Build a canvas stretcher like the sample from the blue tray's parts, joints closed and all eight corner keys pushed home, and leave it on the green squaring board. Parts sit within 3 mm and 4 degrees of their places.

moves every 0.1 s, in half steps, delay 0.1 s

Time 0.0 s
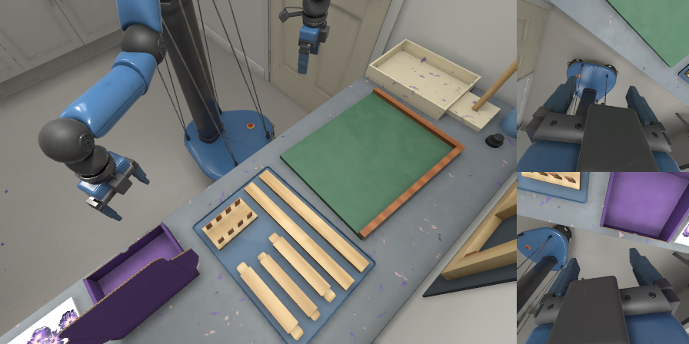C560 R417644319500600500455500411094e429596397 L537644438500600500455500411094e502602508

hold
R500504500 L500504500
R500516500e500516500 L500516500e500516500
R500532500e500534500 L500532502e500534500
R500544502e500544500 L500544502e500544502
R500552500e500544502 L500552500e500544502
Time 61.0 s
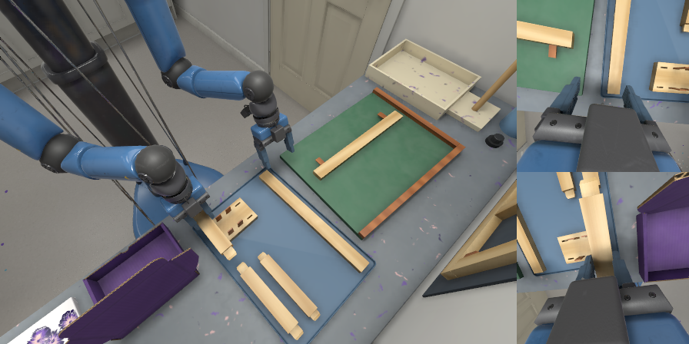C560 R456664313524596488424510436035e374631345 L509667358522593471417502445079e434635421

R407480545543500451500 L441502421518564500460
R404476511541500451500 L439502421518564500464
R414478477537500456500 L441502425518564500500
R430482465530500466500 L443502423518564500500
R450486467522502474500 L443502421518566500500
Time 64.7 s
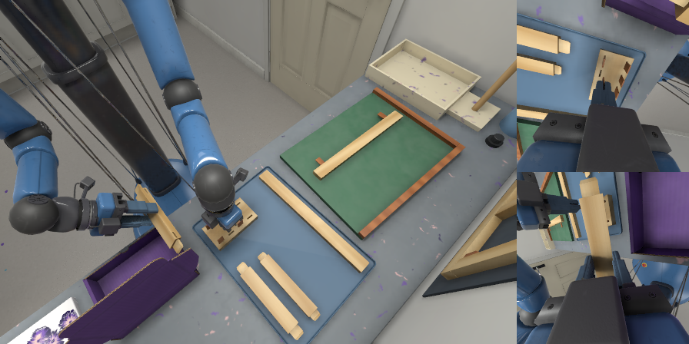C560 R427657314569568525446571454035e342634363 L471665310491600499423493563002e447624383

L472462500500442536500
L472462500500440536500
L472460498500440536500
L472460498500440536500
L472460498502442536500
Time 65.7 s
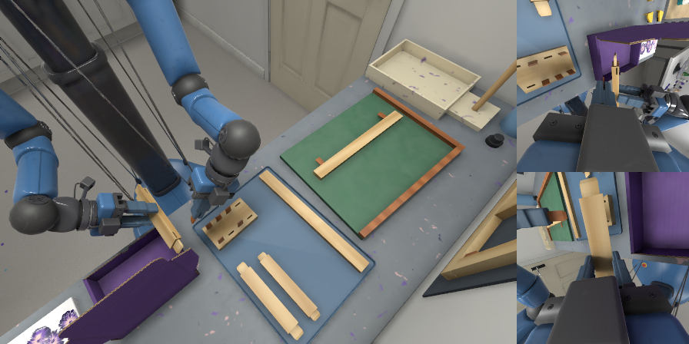C560 R427657314569568525446571454035e342634363 L457645309448578466427438470002e449627392

L474494486500464522500
L472516480500482510500
L480518484500494504500
hold
hold
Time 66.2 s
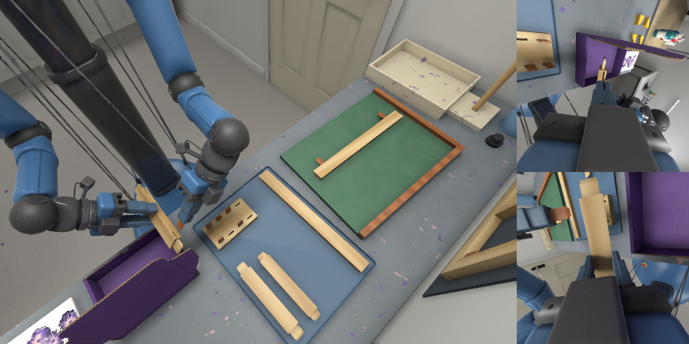C560 R427657314569568525446571454035e342634363 L451645305446571454445429455002e445630398

hold
L496502498
L492508492
L490510490
L492510492
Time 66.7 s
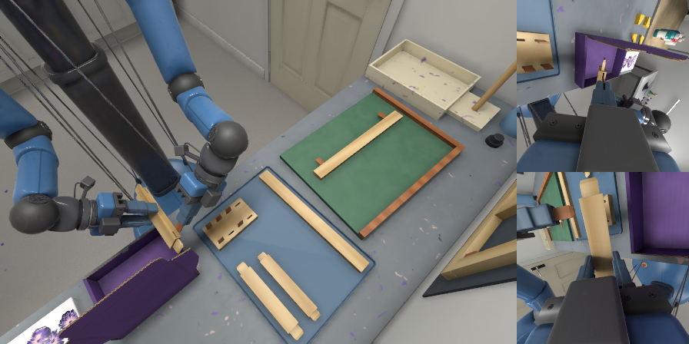C560 R427657314569568525446571454035e342634363 L450646304446571454445429455002e445630397

L494508494
L494506496
L494506498
L496506498
R500500500500498500500 L496506496
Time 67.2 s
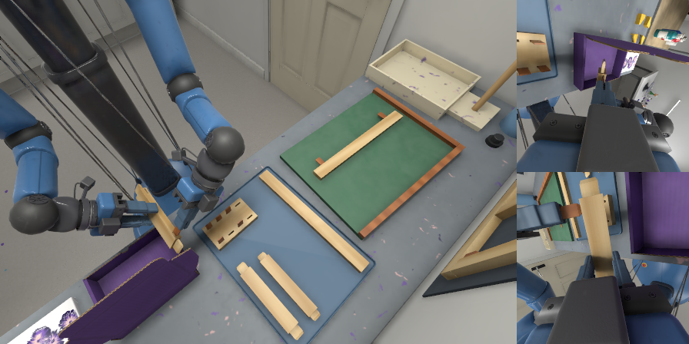C560 R427657314569568525446571454035e342634363 L448648303446571454445429455002e444630397

R500500500498496498500 L494508494
R500500500498496498500 L494508494
R500498502498496496500 L494506494
R500498502496494496500 L494506496
L494506496
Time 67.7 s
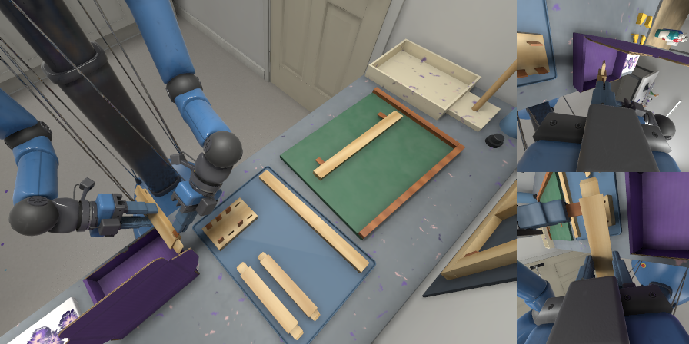C560 R427658314569568525448571453035e342634363 L447650301446571454445429455002e444630397

R502496502
hold
hold
hold
R502498504500498498500 L494506496
R502498504502500498500 L490512494
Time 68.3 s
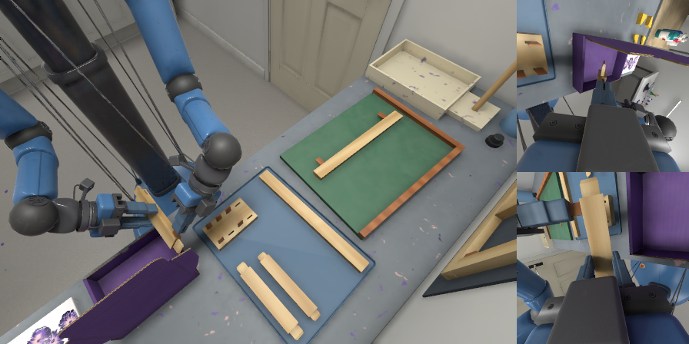C560 R427658313569568525448571452035e342634363 L447651301446571454445429455002e444630397

R502496502500498498500 L490512492
R502496502 L490510492
hold
hold
R504494504500496496500 L498500500
R504494504500498498500 L502496502
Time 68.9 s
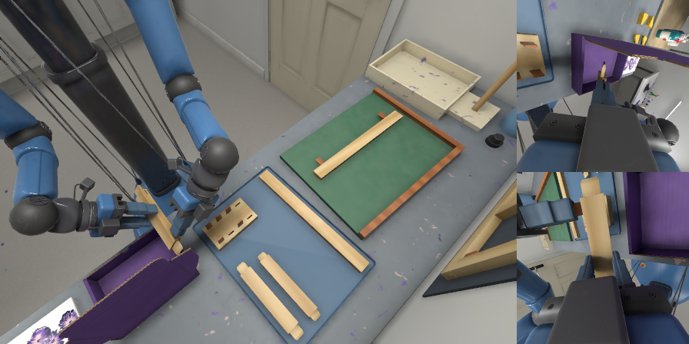C560 R427658313569569525446570453036e342634363 L445653300446571454445430455002e443630397

L502494504
R500498502502500500500 L502494504
hold
R500500500
hold
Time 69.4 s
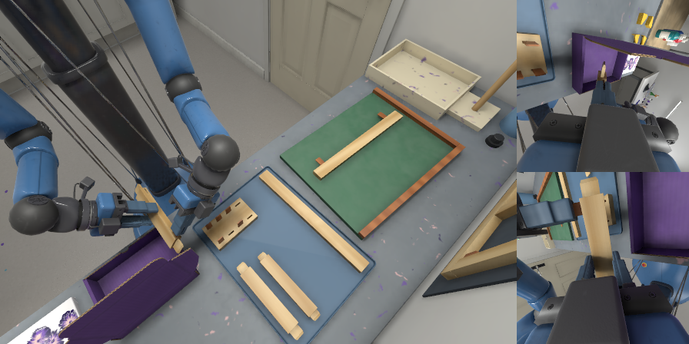C560 R427657314569568525447571454035e342634363 L446652301446571454445429455002e443630397

hold
L500498502500500500520
hold
hold
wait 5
L512484510
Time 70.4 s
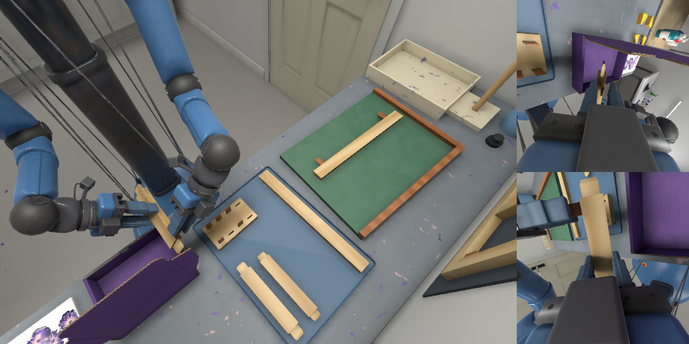C560 R427657314569568525446571454035e342635363 L446651301446571454445429455022e443630397

L524470520500502498500
L530472532500516492500
L532484536500532482500
L526506532500544474500
L516528526500554468500
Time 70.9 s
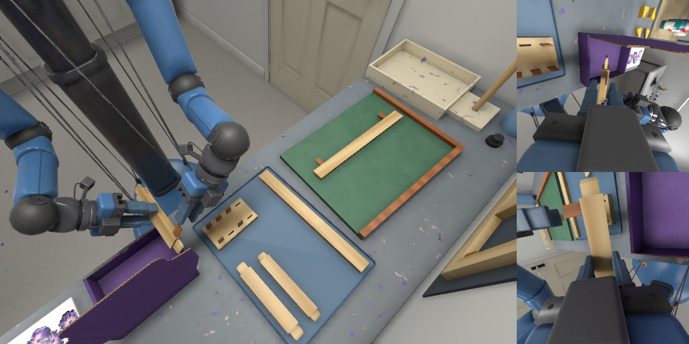C560 R427657314569568525446571454035e342634363 L453646308447576462432435465022e447629394

L512536522500558466500
L512536520498558466500
L516534520496556464500
L516534520494554464500
L516534520494554464500
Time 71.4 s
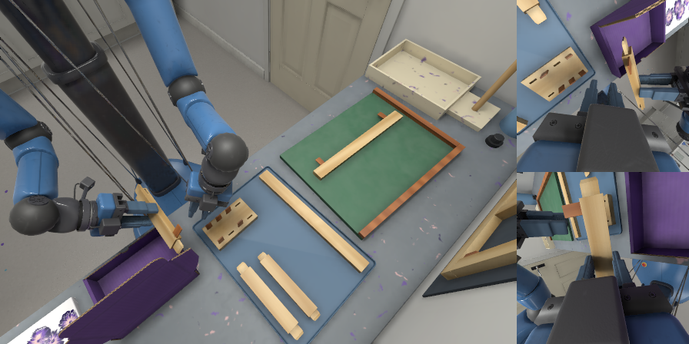C560 R427657314569568525446571454035e342635363 L456655313458589484409458506022e447627390

L516534520498556464500
L518534520502558464500
L518534520504558466500
L518534516504556468500
L516536514502548472500
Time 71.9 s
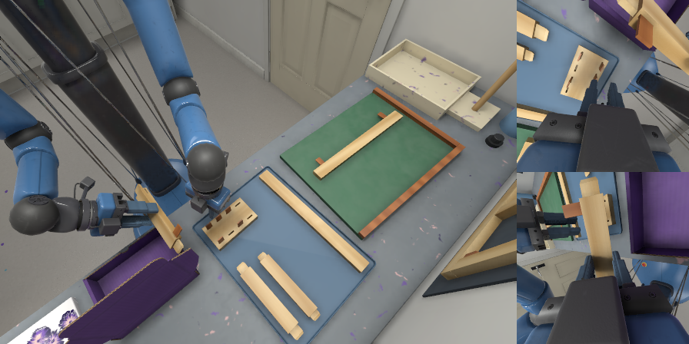C560 R427657314569568525446571454035e342635363 L461665318485599498417488555022e443628391

L510542510500532480500
L504546504498516490500
L502530502
hold
hold
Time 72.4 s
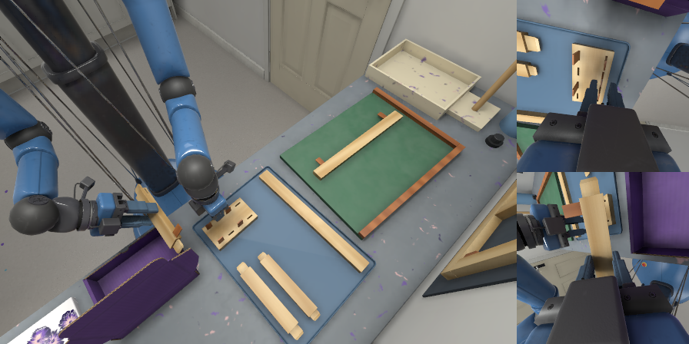C560 R427657314569568525446571454035e342635363 L464675320500600500434500575022e439630395

hold
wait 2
L500518500
L500534500
L500536500
L500530500
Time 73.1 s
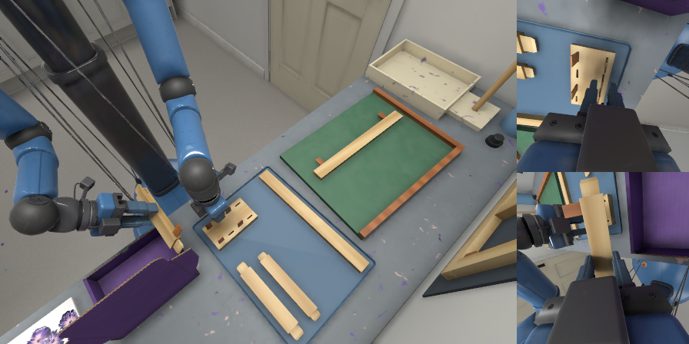C560 R427657314569568525446571454035e342635363 L464679320500600500433500574022e439630395

L498518502
hold
hold
hold
L500500500500500502478
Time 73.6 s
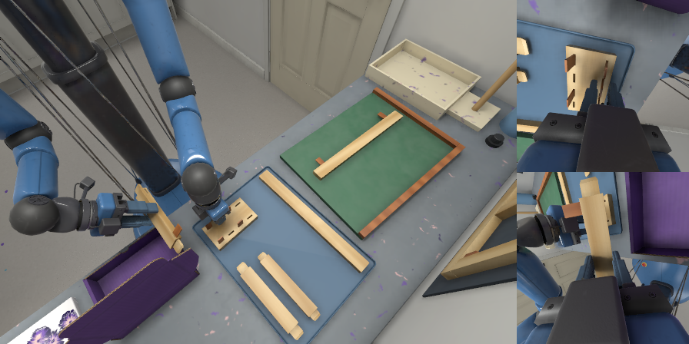C560 R427657314569568525446571454035e342634363 L464683320500600500433500574022e439630396

hold
hold
L500498500
hold
hold
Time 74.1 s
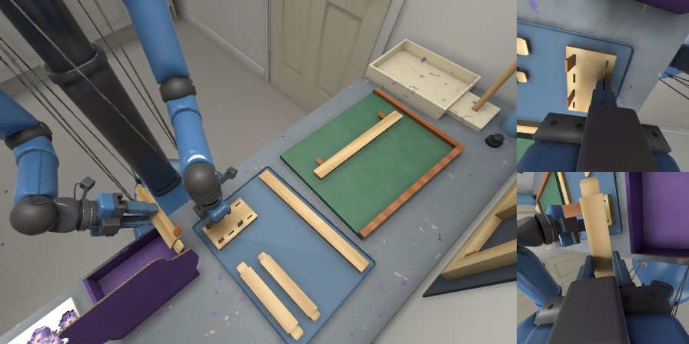C560 R427657314569568525446571454035e342635363 L464683320499600500433499574002e439630396

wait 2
L500480500
L500454500498500500500
L492428504498492504500
L482414512500480512500
L468428518496462522500
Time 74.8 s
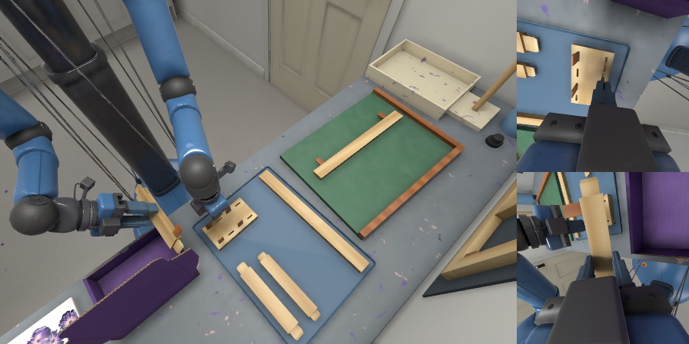C560 R427657314569568525446571454035e342635363 L463674320498600499432500573002e439630396

L456452523490446530500
L448464527488438536500
L448462527490438538500
L450462527497440540500
L450462527503442542500
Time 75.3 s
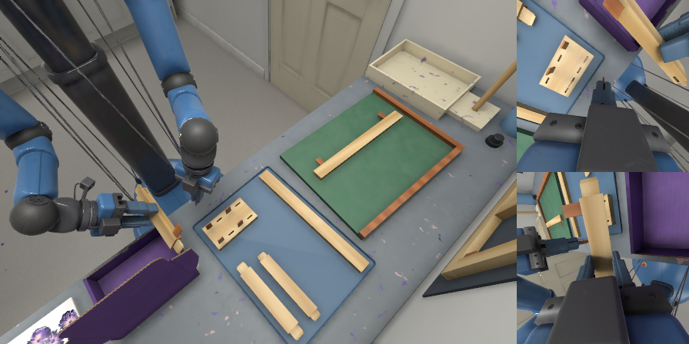C560 R427657314569568525446571454035e342635363 L450658327472594482407477528002e438633407

L450462527509446542500
L450462527513448542500
L452462527513446540500
L454462527510446538500
L456464525506448536500
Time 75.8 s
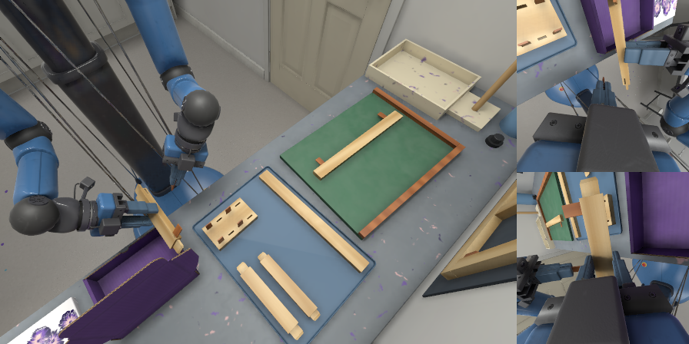C560 R427657314569568525446571454035e342635363 L437648335451581469421443478002e433635419

L458472519502450532500
L460496503500466522500
L464516488500482512500
L480518488
hold
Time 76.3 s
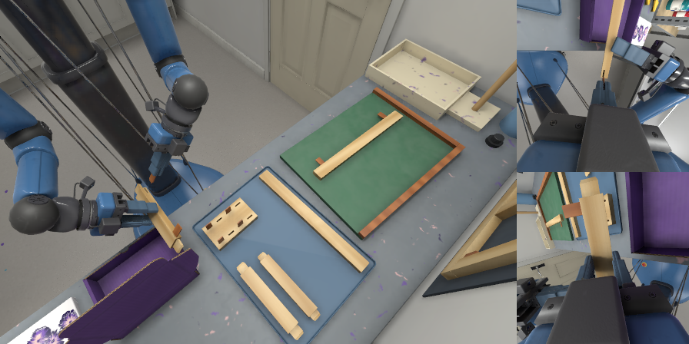C560 R427657314569568525446571454035e342635363 L427646337447571454445430454002e427635430

hold
hold
L520482500
L540468497
L542478483
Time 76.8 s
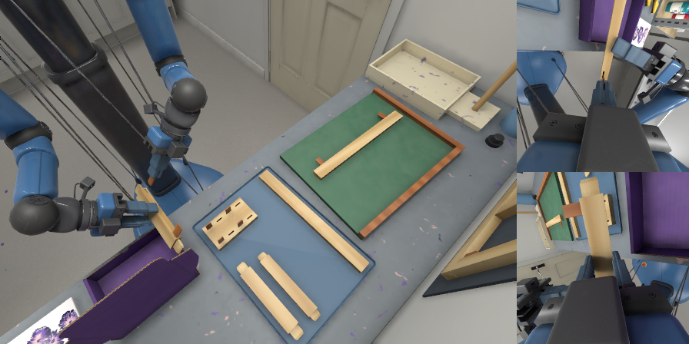C560 R427657314569568525446571454035e342635363 L428645336447571454445430455002e428635429

L532494472
L518500478
hold
L500498502500498500500
L498498502
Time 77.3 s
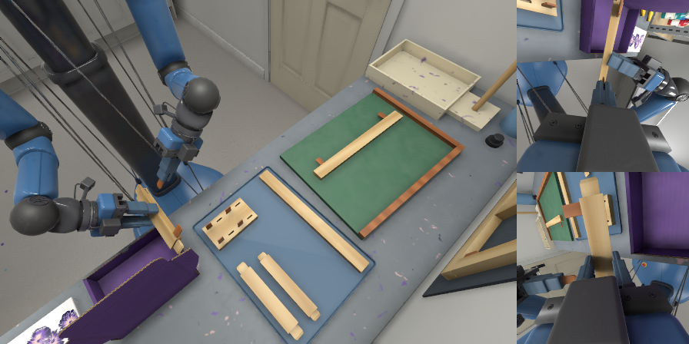C560 R427657314569568525446571454035e342635363 L435642332447571454445430454002e431635422

hold
hold
hold
hold
L500500500
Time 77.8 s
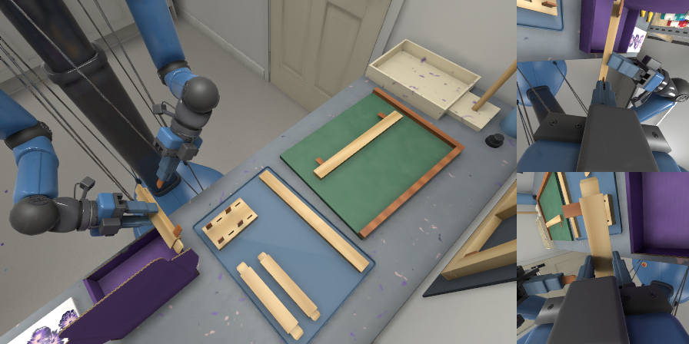C560 R427657314569568525446571454035e342635363 L435642332447571454446430454002e431635422

hold
L500500500
hold
hold
L480500524498500500500
L461502544
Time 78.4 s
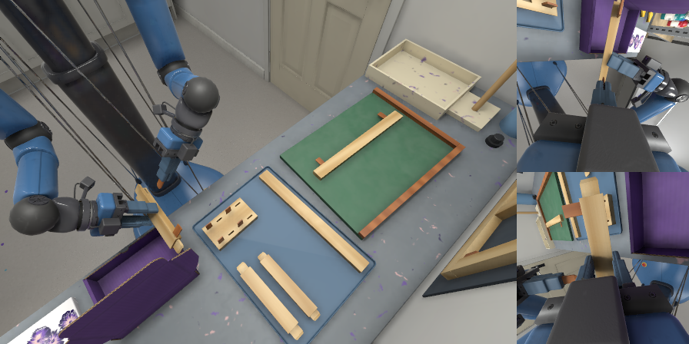C560 R427657314569568525446571454035e342635363 L435642332447571454446430454002e431635422

L458514527
L466526498
L482522488
hold
hold
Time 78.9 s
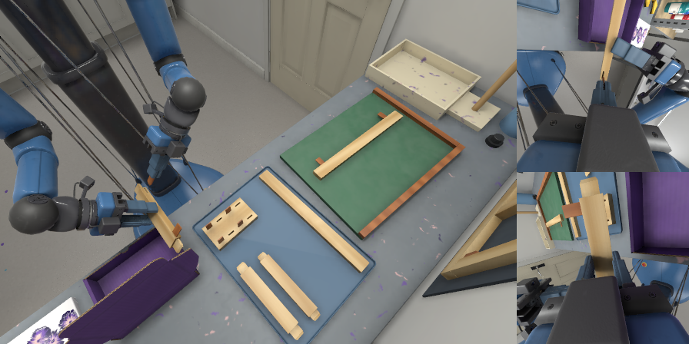C560 R427657314569568525446571454035e342635363 L426646336447571453446429455002e427635431

hold
hold
hold
L498498502
L498498502
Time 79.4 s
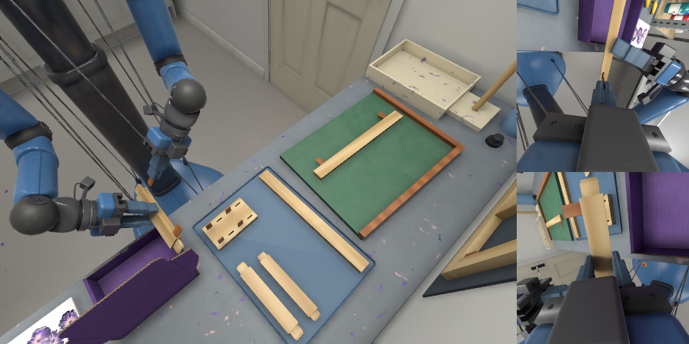C560 R427657314569568525446571454035e342635363 L427646336447571453446429455002e427635431

hold
hold
hold
L496506496
L494512492
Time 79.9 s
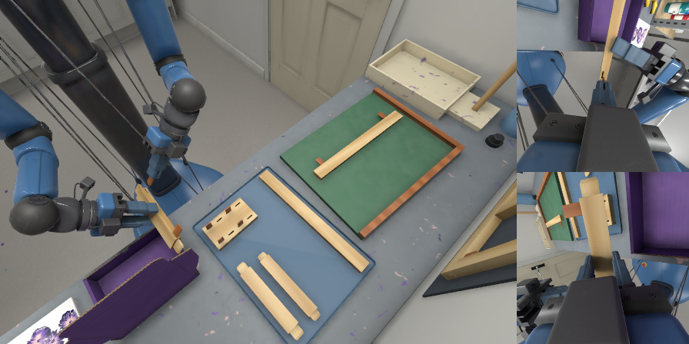C560 R427657314569568525446571454035e342635363 L426646336447571453446429455002e427635431

L492512490
L492510492
L494508494
L496506496
L496506496
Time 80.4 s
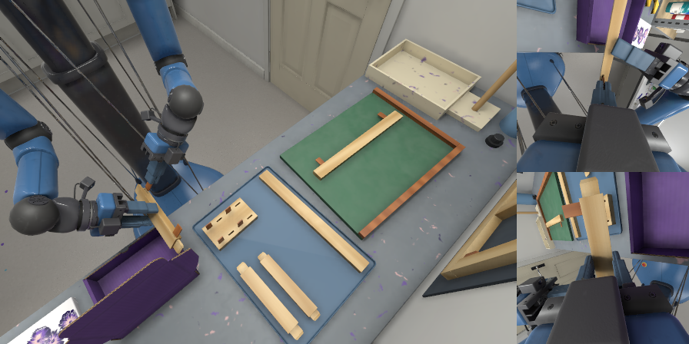C560 R427657314569568525446571454035e342635363 L424649334447571453446429455002e427635431

L494506496
R500500500502502500500 L494506496
R500500500504504502500 L496506496
R500498500504506502500 L494508494
R500496502504506502500 L492508494
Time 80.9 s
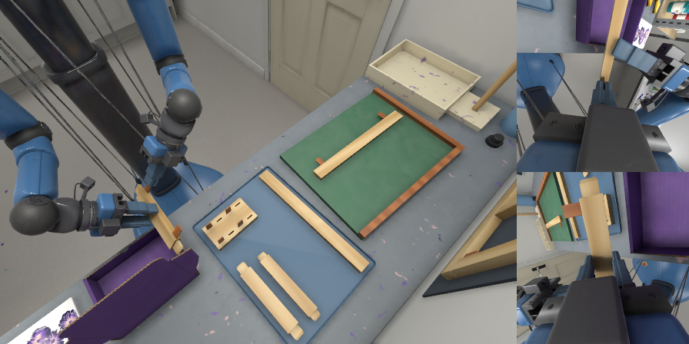C560 R427658314568569525445571456035e342635363 L423651333447571453446429455002e427635431

R500498502506504502500 L494508496
R502498502506504500500 L494508496
R502496502504504500500
hold
hold
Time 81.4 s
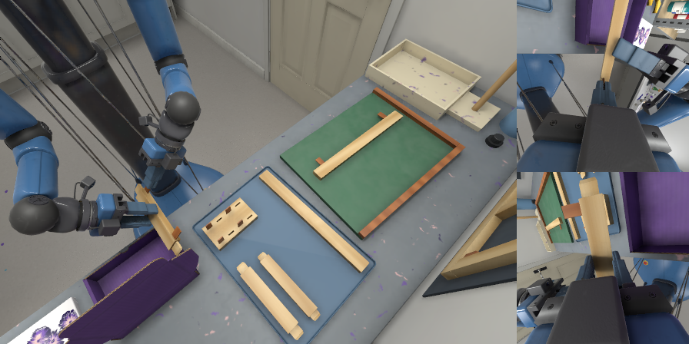C560 R427658314568569525443571458035e342634363 L422652332447571453446429455002e427635431

hold
R502496502502500498500 L494508494
R502496502500498498500 L490514492
L490514490
R502496504504502500500 L490512492
hold
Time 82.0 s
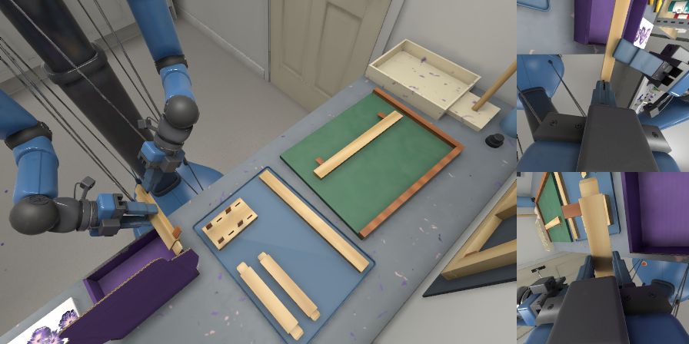C560 R427658313568569525444570456036e342635363 L421654331447571454446429455002e428635431

hold
R504494504502502498500 L498502498
R504494504500500496500 L502498500
R502496502500498496500 L502496502
R500498502500498498500 L502496502
hold
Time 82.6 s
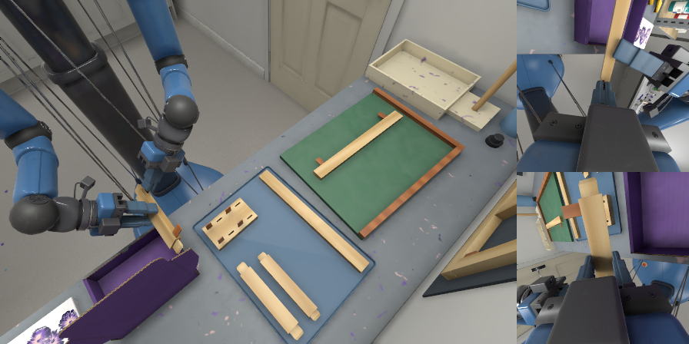C560 R427657314569568525446571455036e342634363 L421653331447571453446429455002e428635431

R500500500
hold
hold
L502498500500500500520
hold
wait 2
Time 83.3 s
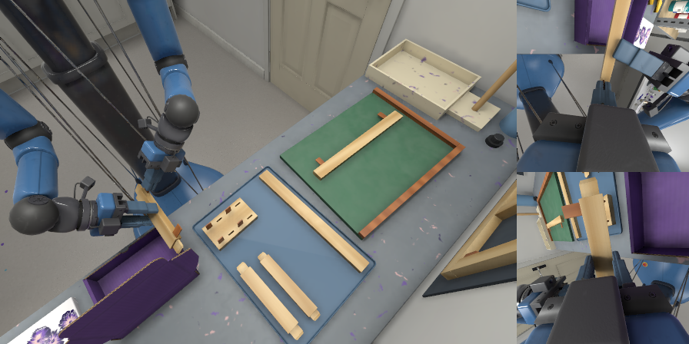C560 R427657314569568525446571455035e342634363 L421653331447571454446429455002e428635431

L500498502
hold
hold
L500500500
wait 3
L510484510500500500526
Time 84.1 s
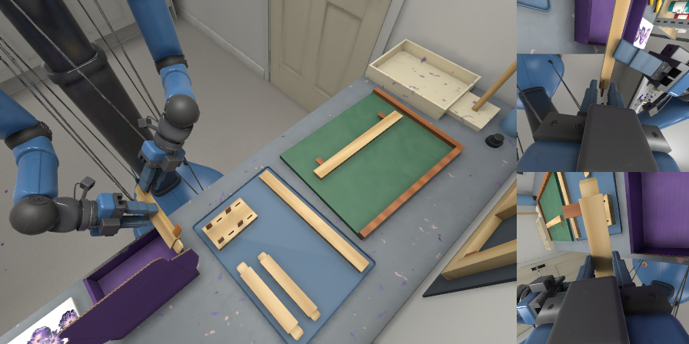C560 R427657314569568525446571455035e342634363 L422653331447571454446429455022e428635431

L526470518500500498500
L552472507500498492500
R498500500498500502500 L574484489502496486500
R482508490486498516500 L588508463506494478500
R462518478472498532500 L591530443506494472500
